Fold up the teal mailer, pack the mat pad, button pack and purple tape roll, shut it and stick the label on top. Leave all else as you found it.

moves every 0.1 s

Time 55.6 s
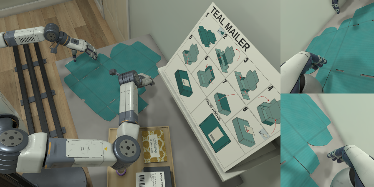C556 R501754430503600495552503586096t515488623i521604625m504606626r487607622l472604602e487700328 L426755483516599500401516498096t515512623i521394624m504394626r487393622l472396602e313712467

L514493522500495500500
L505497508501498500500
hold
hold
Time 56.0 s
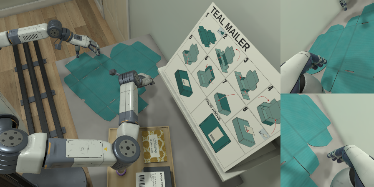C556 R501754430503600495552502586096t515488623i521604625m504606626r487607622l472604602e487700328 L429753487515599501401515495096t515512623i521394624m504394626r487393622l472396602e318712468

hold
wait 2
Li498500500m500510501r500505501
Li496500500m500536491r500528499l501515506
Li495500500m501555469r501560478l505546502
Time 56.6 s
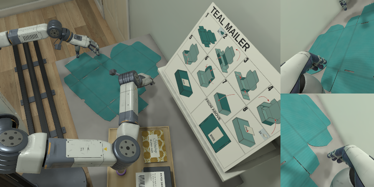C556 R501754430503600495552502586096t515488623i521604625m504606626r487607622l472604602e487700328 L429753487515599501401515495096t515512623i519394624m504409625r487403623l472399604e318712468

Lm502548455r502558452l507563477
Li498500500m502524464r504533448l506546454
Lm501507483r502507467l503517460
Lm500502493l501500479
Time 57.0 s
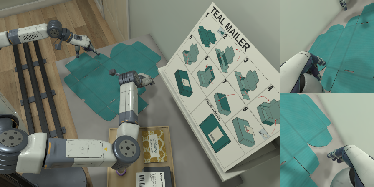C556 R501754430503600495552502586096t515488623i521604625m504606626r487607622l472604602e487700328 L429753487515599501401516495072t515512623i516395624m506456580r490460569l478462567e318712468

Lm500500494r500500498
Lr500500499
Ll500500498
Ri499502499m500489500r500497501
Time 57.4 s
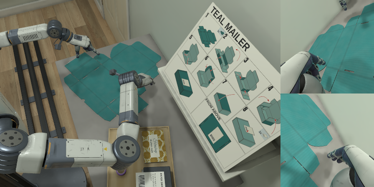C556 R501754430503600495552502586096t515488623i521604625m504606626r487607622l472604602e487700328 L429754487515599501401515495072t515512623i515394624m506456574r490460566l479461560e318712468

Ri497502499m500467493r500476499l501488505
Ri495502499m501443467r501442481l504457504
Rm502452452r502441455l507438480
Ri497502499m502475460r503463450l505451456
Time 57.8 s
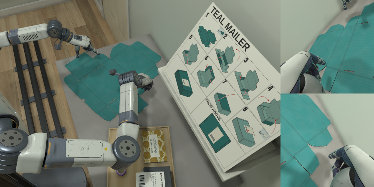C556 R501754430503600495552502586073t515488623i516605624m505546586r489543590l477547595e487700328 L429753487515599501401515495072t515512623i515394624m506456574r490460566l479461560e318712468

Rm501494481r501490469l503479457
Rm501499494r501499490l500499476
Rm500500498r500500498l500501493
Rr500501495l501501497
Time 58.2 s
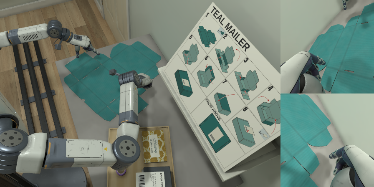C556 R501754430503600495552502586072t515488623i515606624m506544575r490540570l478539561e487700328 L429753487515599501401516495072t515512623i515394624m506456574r490460566l479461560e318712468

hold
hold
Rr500500499
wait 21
R502501503502498500500t500515502i500490502 L503501505500498500500t500490502i500510502
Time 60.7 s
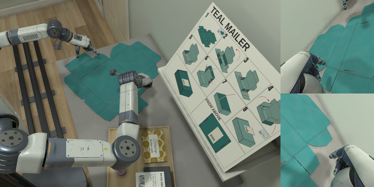C556 R501754430503600496551502586071t515489623i515605624m506544575r490540566l479539559e487700328 L429754487515599501401515495072t515512623i515395624m506456574r490460566l479461560e318712468

R504502506503495500500t500517499i500488502 L507503511500496501500t500488501i500511501
R505503507503494500500t500515496i500487501 L509503514500495501500t500487501i500513500
R505504508503494500500t500511489i500489493 L509504514500495501500t500491497i500511492
R505504508503494500500t501511484i500489488 L508503513500495500500t500490492i500513485
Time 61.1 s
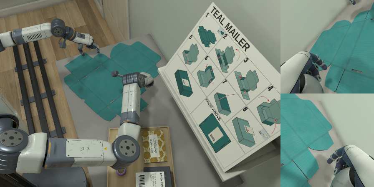C556 R503755433504600500544498590040t515510617i515586622m506544575r490540566l479539559e486700328 L432755493514599501402514488046t515496623i516414621m506456574r490460566l479461560e322713468

R505503507503494500500t500505491i501489483e501497502 L508503513500496500500t501487483i501512484
R505503507503494500500t500506493i501494490 L508503513500496501500i500503492
R505503507503494500500t500507497i500496501m500500499r500500499 L509503513500495501500t499497491i500503496
R505503507503494500500t500503497i500499498r500500499 L508503513500495501500t499500500i500501500
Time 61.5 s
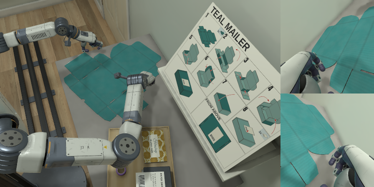C556 R505757436503600504536495593027t516519607i516578612m506544574r490540566l479539559e486700329 L436756498513599502403513482031t516485608i516422608m506456574r490460566l479461560e327714469

R506503507504494500500t500506499i501492495m500500499l500500499 L508503513500495500500t500492500i501509497m500500498r500500498l500500498
R505502507504494500500t500498500i500500496m500500501r500500501l500499500 L508503514501495500500t501495498i501503498m500501500r499500500l501500500
R505503507503494500500t501505499i501496498m500500499r500500499l500500499 L508504513501495500500t501489496i501509497m500500498r500499498l501500498
R505505507503494499500t500497500i499503501m500500501r500500501l500500501 L508505512500496501500t500503498i499496501m500500501r500500502l500500501
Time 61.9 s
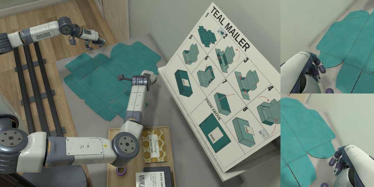C556 R507758439503600509528490596023t516521606i517573607m506544574r490540566l479539559e486700331 L439758504513599503404513476019t516477606i517430606m506456573r490460564l479461558e332715468

R505508507503495499500 L508508511500496501500l500500501
R503517504502497500500m500500501r500500501 L505517508r500500502
R501524502i500501500 L502524504m500500501
R500519500 L500519501
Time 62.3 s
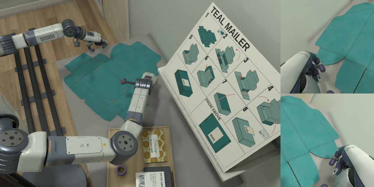C556 R508765441503599512524488596027t516518607i516576608m506544575r490540567l479539560e484703333 L440765506512599503404512473027t516482606i516424607m506456574r490460566l479461560e336716467

R500508500
hold
hold
L500500500
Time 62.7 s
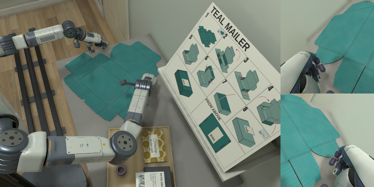C556 R508766441503599512524488596027t516518607i516576608m506544575r490540567l479539560e484704334 L440765506512599504405512473027t516482606i516424607m506456574r490460566l479461560e336717467

R500505500 L501505500
R500513500 L501512500
R499514501 L501514499
R499508501
